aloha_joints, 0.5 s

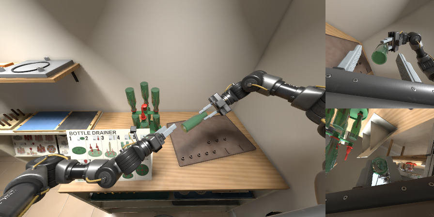R joints 93 58 -95 87 -59 53 2, 522 -289 306, -13 82 -55, -78 -43 -45, 30. L joints 54 23 -97 126 36 -36 -96, 458 -89 314, 58 -82 3, -57 -37 74, 76. Torso joints 856. Base. Head -9 40. Camera 134 -13 712, 75 -12 -65, -15 -99 0
[0.937, 0.400, -1.690, 2.201, 0.628, -0.632, -1.683, 0.69, 1.615, 1.005, -1.655, 1.518, -1.028, 0.923, 0.036, 0.27, 0.856, 0.000, 0.000, 0.000, -0.152, 0.702]

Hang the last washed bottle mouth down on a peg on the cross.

[0.771, 0.331, -1.692, 2.141, 0.774, -0.442, -1.874, 0.69, 1.474, 1.022, -1.548, 1.595, -0.899, 0.934, 0.161, 0.00, 0.857, 0.000, 0.000, 0.000, -0.153, 0.702]
